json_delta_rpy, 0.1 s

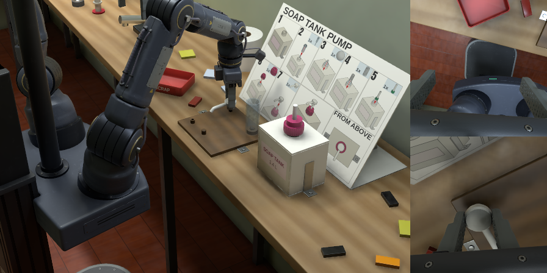R 505 -117 50, 1 0 -100, -51 -86 0, 34. L 351 139 298, 0 0 -100, 0 -100 0, 110. Base. Camera -569 -1365 1024, 51 65 -56, 78 -62 -1

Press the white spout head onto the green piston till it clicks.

{"right": {"position": {"x": 0.0, "y": -0.9, "z": 13.2}, "grip": 0.00}}
